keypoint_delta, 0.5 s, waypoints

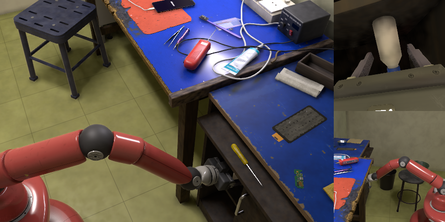R 257 1099 705, 82 41 40, -44 0 90, 82. Camera 1524, 0 74 67, 100 0 0

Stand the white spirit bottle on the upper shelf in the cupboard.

R408463454500499500500500500
